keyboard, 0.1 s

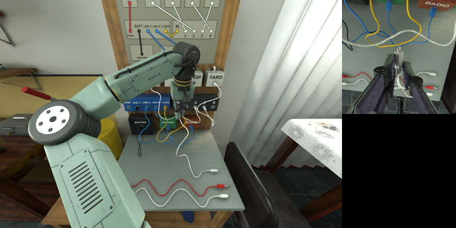R 40 281 444, -3 99 16, 99 1 13, 12. Base. Head 0 33. Camera 578, 0 54 84, 100 0 0

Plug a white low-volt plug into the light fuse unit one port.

> d12 f6 w20 e2 x12
